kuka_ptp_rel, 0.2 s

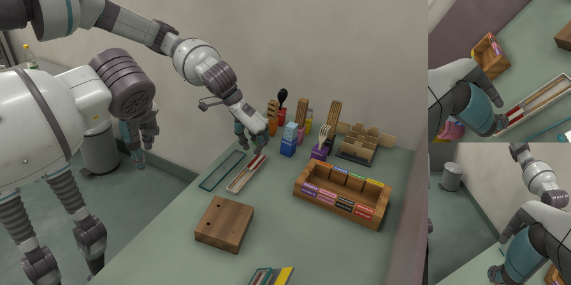R joints 93 22 -83 107 107 -70 -50, 471 149 272, 1 0 -100, -64 77 0, 31, tips 21 23 153, 21 94 155, 9 54 93. L joints -11 58 13 122 30 -65 33, 494 535 86, -2 16 -99, -98 -18 -1, 6, tips 21 -40 153, 24 -77 155, 9 -55 93. Torso joints 533. Camera 976 -158 706, -56 59 -58, 73 68 0

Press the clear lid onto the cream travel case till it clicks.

R: GRIP(30.5)
L: PTP_REL {A1 -0.10, A2 0.30, A3 0.69, A4 0.49, A5 0.59, A6 -0.60, A7 -0.04}
L: GRIP(5.3)
